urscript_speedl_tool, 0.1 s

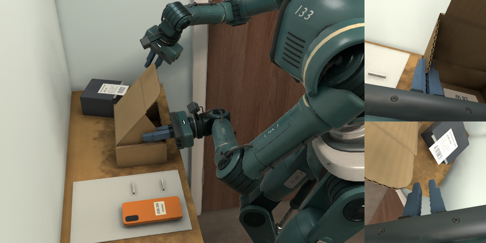R -95 623 1144, -40 88 27, -75 -48 45, 14. L -98 713 912, -98 7 -20, -20 -3 98, 2. Base. Camera 1571, 0 59 81, 100 0 0

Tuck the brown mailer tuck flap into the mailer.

speedl(in_tool([0.035, 0.070, -0.051, -0.09, 0.11, -0.74]), a=5) # right
rq_move(131) # right
speedl(in_tool([0.000, 0.000, 0.000, 0.00, 0.00, 0.00]), a=5) # left
rq_move(254) # left
set_base([0.000, 0.000, 0.00])
